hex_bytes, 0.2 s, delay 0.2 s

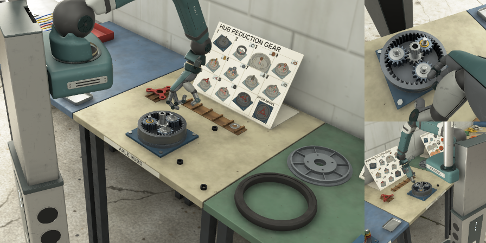R 46 989 1640, 30 83 -47, -91 40 13, 28, tips 16 17 107, 16 77 107, 6 43 74. Base. Camera 1084, 2 54 84, 100 -3 0

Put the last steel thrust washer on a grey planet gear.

79D7B184381585C9C1B4D800800800800800800800800800800800800
